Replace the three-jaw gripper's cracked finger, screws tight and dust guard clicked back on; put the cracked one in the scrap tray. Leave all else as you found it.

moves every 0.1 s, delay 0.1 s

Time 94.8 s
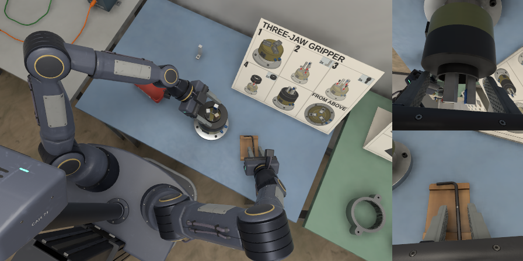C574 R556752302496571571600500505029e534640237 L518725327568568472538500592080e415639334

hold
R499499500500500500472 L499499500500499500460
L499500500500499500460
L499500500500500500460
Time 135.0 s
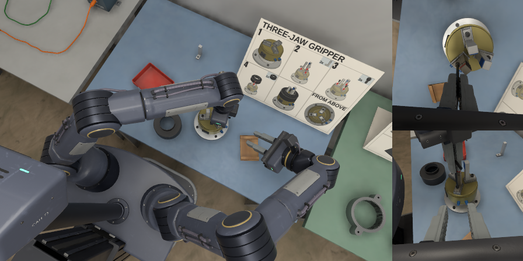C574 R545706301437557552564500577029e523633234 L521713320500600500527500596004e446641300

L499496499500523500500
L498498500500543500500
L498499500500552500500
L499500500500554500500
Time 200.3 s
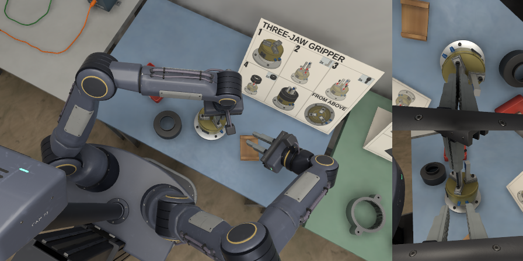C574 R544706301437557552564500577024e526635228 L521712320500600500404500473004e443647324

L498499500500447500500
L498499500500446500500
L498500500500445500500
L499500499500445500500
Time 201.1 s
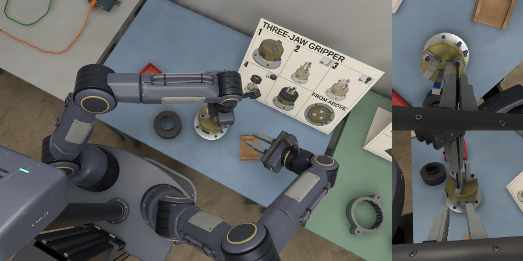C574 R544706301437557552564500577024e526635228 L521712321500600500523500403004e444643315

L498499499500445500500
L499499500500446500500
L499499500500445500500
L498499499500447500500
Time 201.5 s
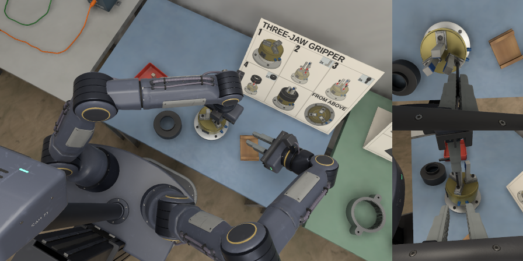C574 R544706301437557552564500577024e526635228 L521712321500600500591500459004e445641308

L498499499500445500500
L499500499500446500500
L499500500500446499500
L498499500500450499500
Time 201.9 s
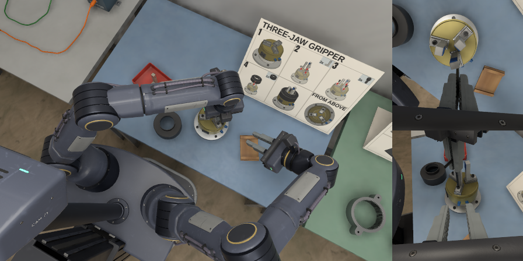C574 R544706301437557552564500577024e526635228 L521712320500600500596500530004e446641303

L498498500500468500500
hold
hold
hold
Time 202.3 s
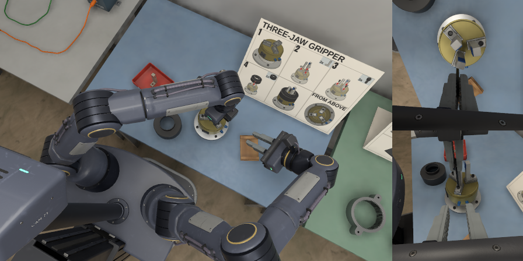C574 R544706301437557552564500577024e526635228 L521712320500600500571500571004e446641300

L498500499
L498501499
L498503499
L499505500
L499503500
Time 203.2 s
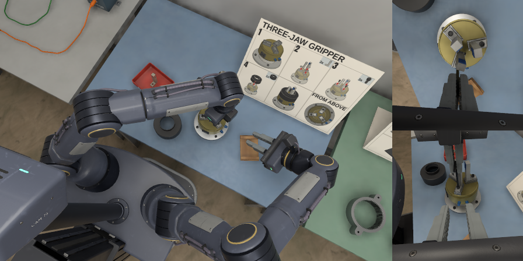C574 R544706301437557552564500577024e526635228 L521714320500600500571500571004e446641300

L499501500500546500500
L498501500500553500500
L498500500500555500500
L498501500500555500500
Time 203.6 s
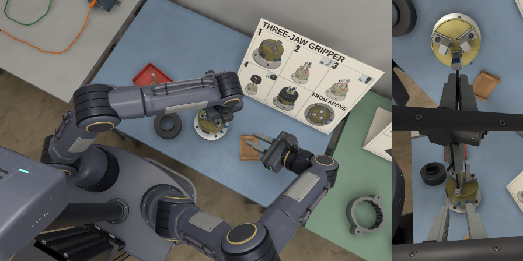C574 R544706301437557552564500577024e526635228 L521714320500600500597500526004e446641304

L499501500500555500500
L499501500500554500500
L499501500500554500500
L498501500501555500500
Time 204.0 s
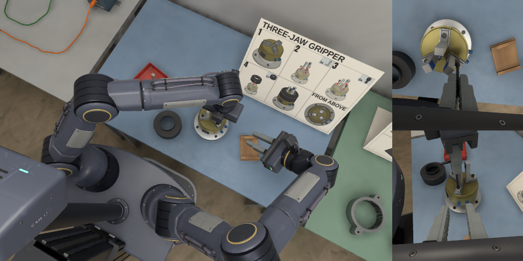C574 R544706301437557552564500577024e526635228 L521714320500600500585500447004e445642310

L498500500501555499500
L498501500500554500500
L499501500500555500500
L499500500500555500500
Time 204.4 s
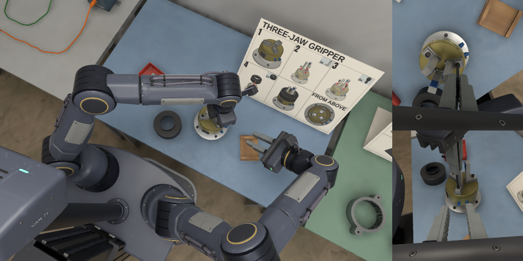C574 R544706301437557552564500577024e526635228 L521714320500600500519500402004e443643315

L499500500500554500500
L498500500501554500500
L498500500501555500500
L498501500500555500500
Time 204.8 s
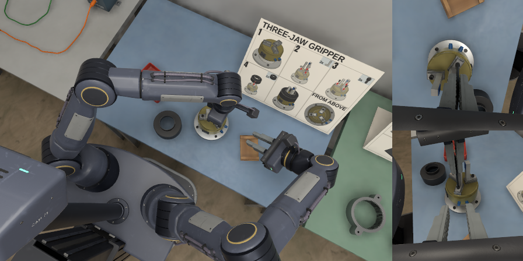C574 R544706301437557552564500577024e526635228 L521714320500600500433500426004e443646322

L498501500500554500500
L498500500500555500500
L498500500500553500500
L499500500500553500500
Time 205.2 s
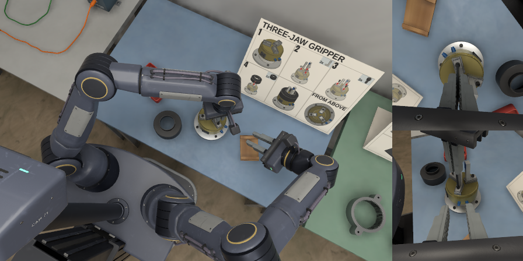C574 R544706301437557552564500577024e526635228 L521714320500600500400500498004e443649327

L499500500501555500500
L498500500501554500500e502511512
L498500500500554500500
L498500500500555500500
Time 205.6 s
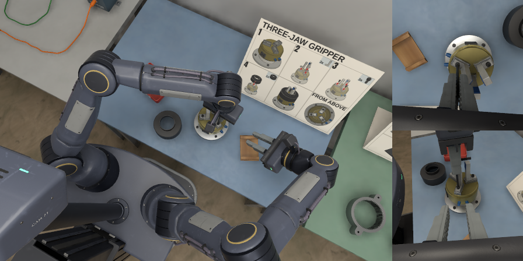C574 R544706301437557552564500577024e526635228 L521714320500600500423500563004e443652330

L498500500500550500500
L499499500500532500500
L499497500
L498495499
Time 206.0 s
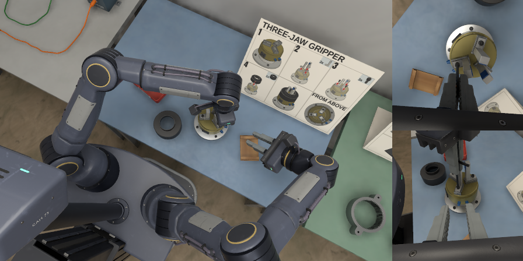C574 R544706301437557552564500577024e526635228 L521714320500600500481500598004e444655334

L498494499501496499500
L498496499500478500500
L499499499500457500500
L499499500500447500500
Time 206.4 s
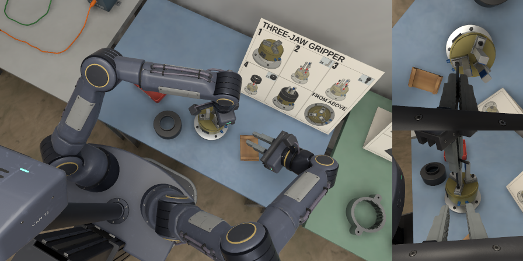C574 R544706301437557552564500577024e526635228 L521712320500600500469500595004e443654333

L499499500500447500500
L499499500500445500500
L498499499500446500500
L498499499500446500500
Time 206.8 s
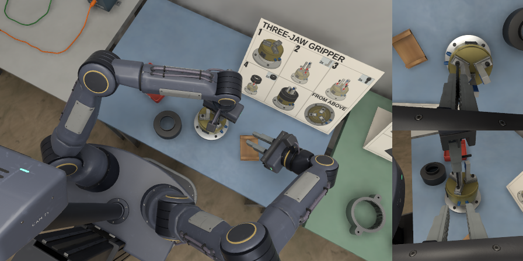C574 R544706301437557552564500577024e526635228 L521713321500600500406500534004e443649327

L498499499500446500500
L499499500500446500500
L499499500500446500500
L499499500500445500500
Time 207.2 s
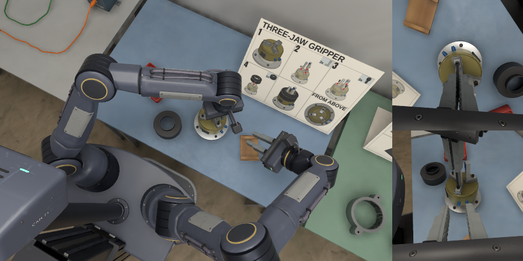C574 R544706301437557552564500577024e526635228 L521712320500600500410500455004e443647323

L498499499500445500500
L498499499500446500500
L498500499500446500500
L499500500500446500500
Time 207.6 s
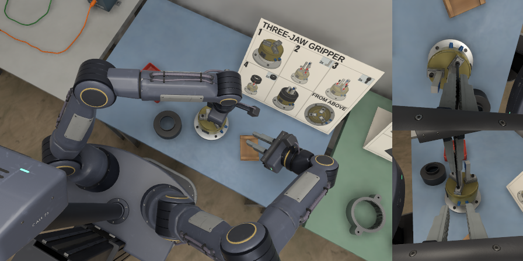C574 R544706301437557552564500577024e526635228 L521712320500600500462500407004e443645319

L499499500500447500500
L499499499500446500500e501497491
L498499499500445500500
L498499500500445500500
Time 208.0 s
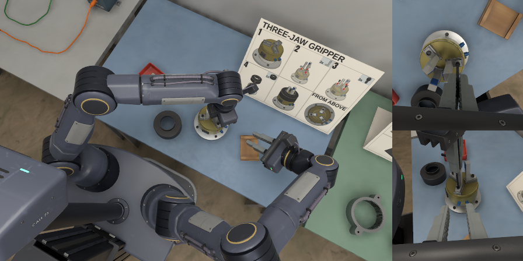C574 R544706301437557552564500577024e526635228 L521713320500600500551500414004e444642313

L499499500500445500500
L499499500500446500500
L498499500500446499500
L498499499500447499500
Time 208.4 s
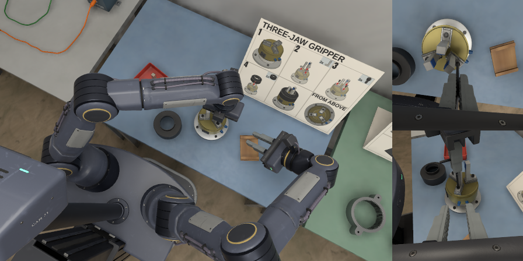C574 R544706301437557552564500577024e526635228 L521712321500600500595500470004e445642308

L498499499500445500500
L499499500500446500500
L499499500500449500500
L499500499500468500500
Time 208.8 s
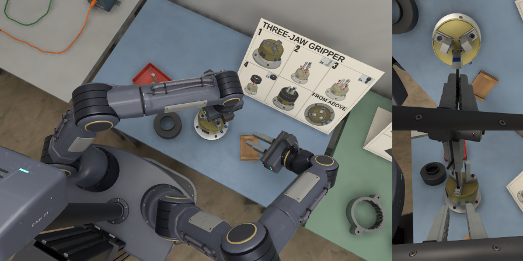C574 R544706301437557552564500577024e526635228 L521712321500600500583500556004e446641301

hold
L498499500
hold
hold
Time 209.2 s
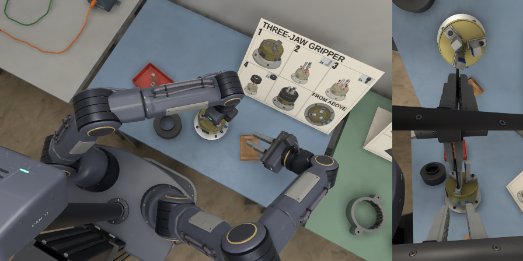C574 R544706301437557552564500577024e526635228 L521713320500600500571500570004e446641301

hold
L498500499
L498503499
L499505500500499500500
L499503500
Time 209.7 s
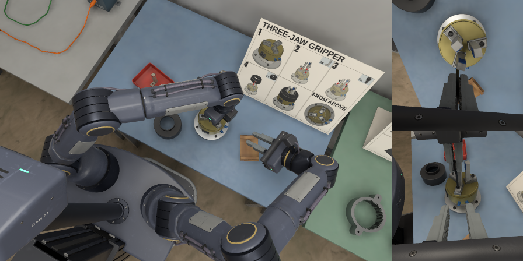C574 R544706301437557552564500577024e526635228 L521713320500600500571500570004e446641301

hold
hold
L498500500500523500500
L498500500500546500500
L498500500500554500500
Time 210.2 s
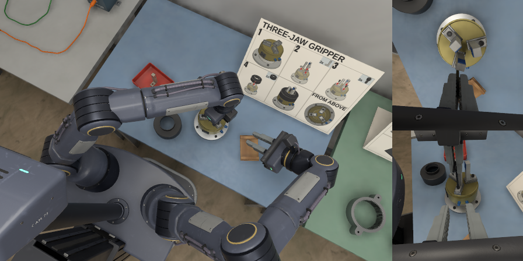C574 R544706301437557552564500577024e526635228 L521714320500600500585500552004e446641303

L498500500500553500500
L498500500500554500500
L498500500500555500500
L498500500501555500500
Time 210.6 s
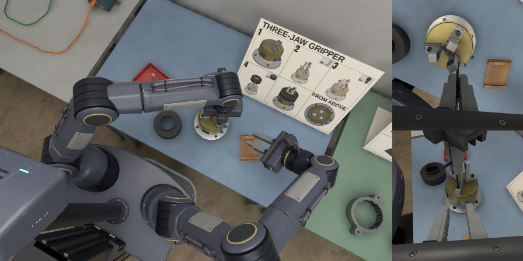C574 R544706301437557552564500577024e526635228 L521714320500600500599500485004e445641308

L498500500501554500500
L499500500500554500500
L499500500500554501500
L498500500501554500500
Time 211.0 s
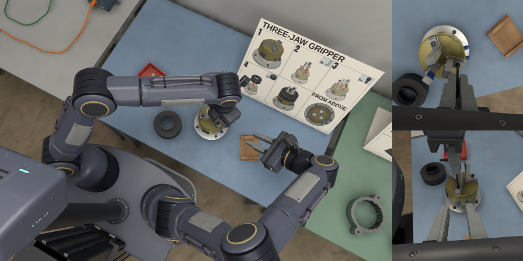C574 R544706301437557552564500577024e526635228 L521714320501600500556500417004e444643313

L498500499501554500500
L498500500500554500500
L498500500500554500500
L498500500500555500500
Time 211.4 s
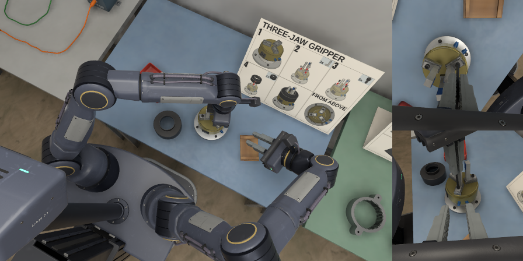C574 R544706301437557552564500577024e526635228 L521714320500600500479500402004e443644319

L498500499501554500500
L498500500501555501500
L498500500500555501500
L498500500500554500500
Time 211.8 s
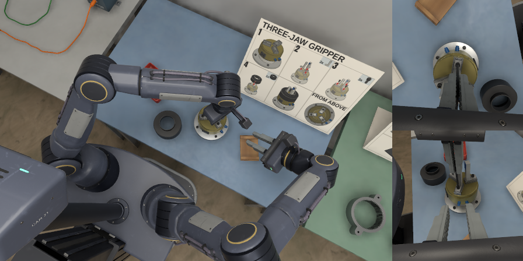C574 R544706301437557552564500577024e526635228 L521714320500600500409500458004e443648325

L498500500500555500500
L498500500501554500500
L498500500500555500500
L498500500500555500500
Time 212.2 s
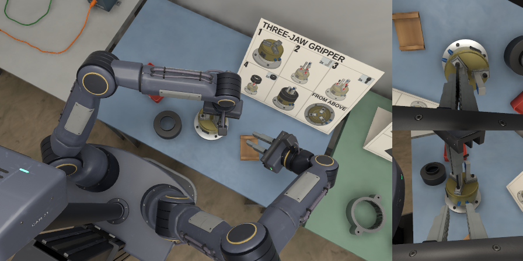C574 R544706301437557552564500577024e526635228 L521714320500600500407500537004e443651330

L498500500500555500500
L498500499501554500500
L498500499501552500500e503511510
L498498500500533500500
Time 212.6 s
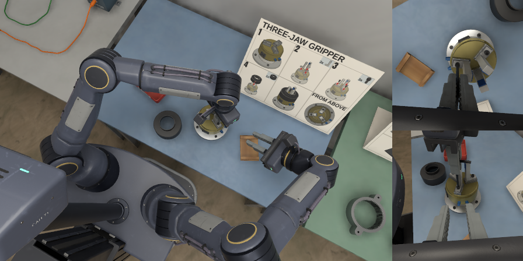C574 R544706301437557552564500577024e526635228 L521714320501600501464500593004e443654334

L498497500
L498495500
L498494499501496501500
L498496499501478501500
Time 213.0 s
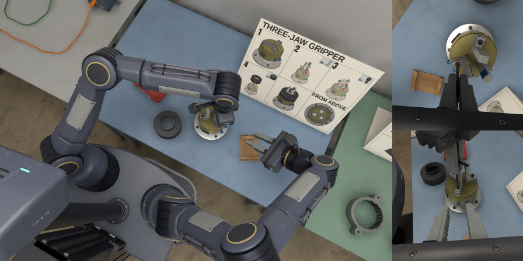C574 R544706301437557552564500577024e526635228 L521714321501600500482501598004e443655335

L499498499500457500500
L499499499500447499500
L499499500500447499500
L499499499500447500500
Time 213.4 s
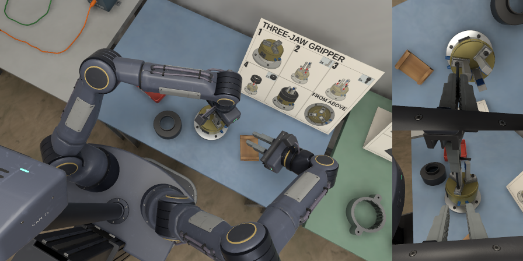C574 R544706301437557552564500577024e526635228 L521713320500600500434500575004e443652331

L499499499500445500500
L499499499500445500500
L498499500500445500500
L498499500500446500500
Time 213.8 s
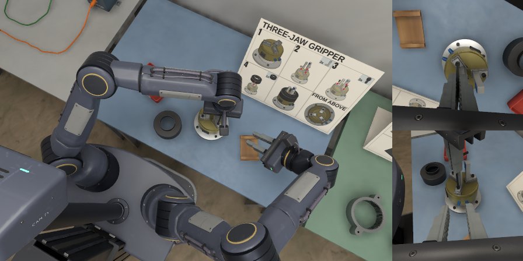C574 R544706301437557552564500577024e526635228 L521713320500600500400500493004e443648325

L498499500500447500500
L499499499500445499500
L499499499500446499500
L498499500500446500500
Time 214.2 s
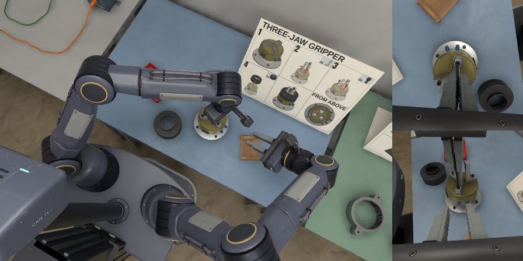C574 R544706301437557552564500577024e526635228 L521713320500600500437500423004e443645320

L499499500499446500500
L499499499499446500500
L498500499500446500500
L498499499500445500500
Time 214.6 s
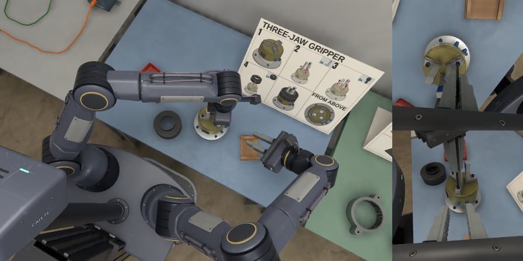C574 R544706301437557552564500577024e526635228 L521713321500600500502500400004e443644317

L498499500500445500500
L499499500500446500500
L499499499500447500500
L499499499500447500500e502499491
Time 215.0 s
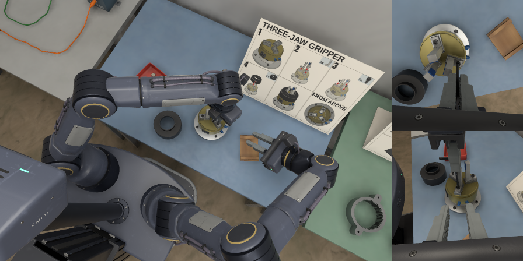C574 R544706301437557552564500577024e526635228 L521713321500600500575500434004e444642311

L498500500500446500500
L498500500500446500500
L498499499500446500500
L499499499500446499500
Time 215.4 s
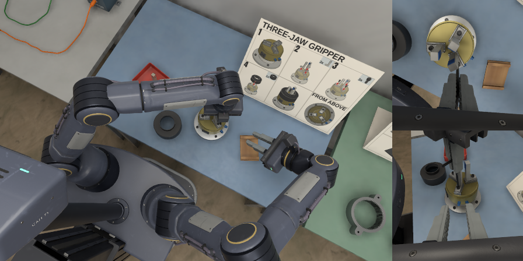C574 R544706301437557552564500577024e526635228 L521713320500600500598500519004e445641305

L499499500500449499500
L498499500500468500500
hold
L499500500500498500500
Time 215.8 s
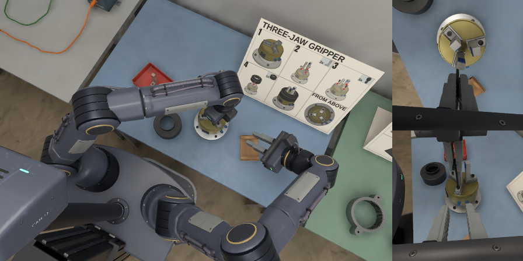C574 R544706301437557552564500577024e526635228 L521713320500600500571500570004e446641301

hold
hold
hold
L498500499
L498502499
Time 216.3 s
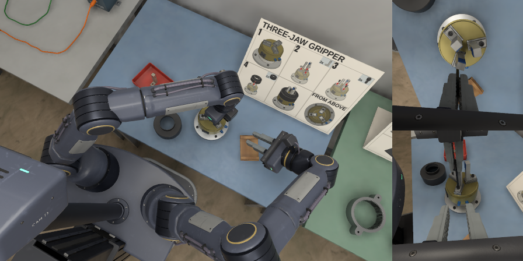C574 R544706301437557552564500577024e526635228 L521713320500600500571500571004e446641301

L499504499
L499503500
hold
L498500500
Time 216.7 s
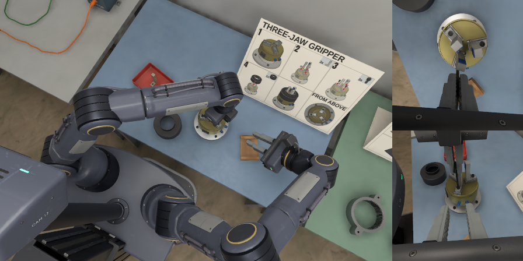C574 R544706301437557552564500577024e526635228 L521714320500600500571500571004e446641301

hold
L498500500501504500500
L498500500501523500500
L498500500500542500500
L498500500500551501500
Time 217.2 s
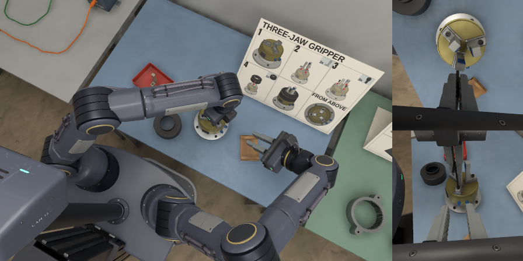C574 R544706301437557552564500577024e526635228 L521714320501600500585499552004e445641304

L498500500500553501500
L498500500500554500500
L498500500500554500500
L498500500501554500500
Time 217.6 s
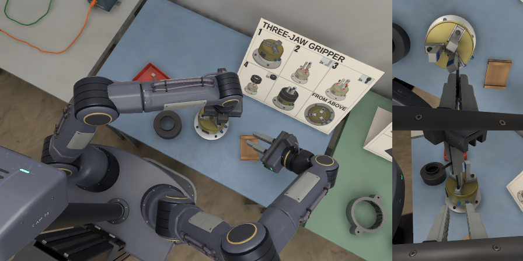C574 R544706301437557552564500577024e526635228 L521714320500600500599500485004e444642308

L499500500501555500500
L499500500500554500500
L499500500500554500500
L498500500500553500500
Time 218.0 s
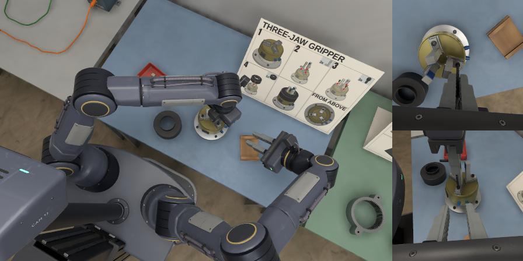C574 R544706301437557552564500577024e526635228 L521714320500600500550500413004e444643315

L498500499501555500500
L498500499501553500500
L498500500500553500500
L498500500500554501500
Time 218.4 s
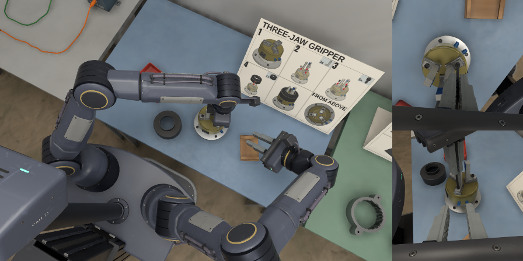C574 R544706301437557552564500577024e526635228 L521714320501600500471501404004e443645320

L498500500500554500500
L498500499500553500500
L498500499500553500500
L498500499501553500500
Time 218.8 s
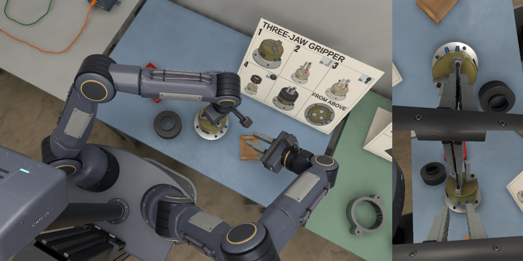C574 R544706301437557552564500577024e526635228 L521714320500600500411500454004e443648325

L498500500500555500500
L498500500500554501500
L499500500500553501500
L498500500500552500500
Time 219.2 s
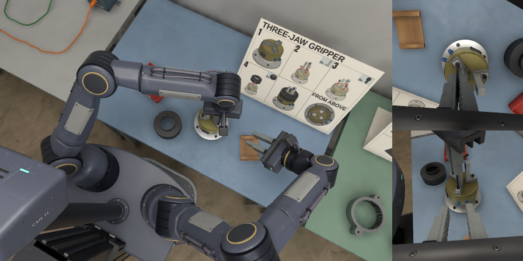C574 R544706301437557552564500577024e526635228 L521714320500600500406500533004e443651329

L498500500500550500500
L498500500500533500500
hold
hold
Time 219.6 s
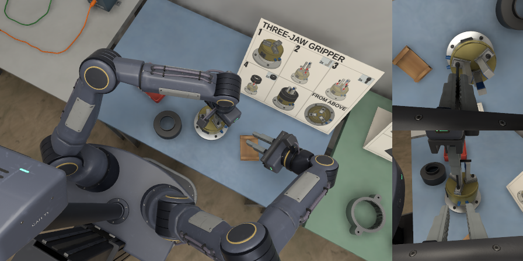C574 R544706301437557552564500577024e526635228 L521714320501600500437501578005e443653332

hold
L498500499500492501500
L498497499500485501500
L498488500500489501500
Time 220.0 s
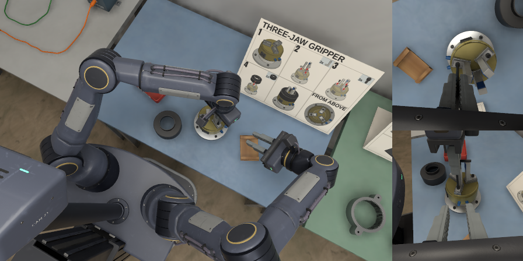C574 R544706301437557552564500577024e526635228 L521714320501600500435501576004e443652332

L498475500
L498464499500498499500
R497498500501500501504 L499462499500496499500
R492494506505500506500 L498471500497485498500
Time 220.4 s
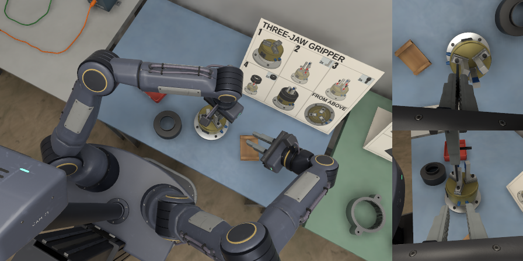C574 R544706301437557552564500577024e526635228 L521703320501600500427501568004e443649328

R486490514510501512500 L497484501493472496500e490496506
R479485521515501517500 L497493503491464495500
R475481525518501520500 L497497503491462495500
R473481526518501520500 L497497503489460495500
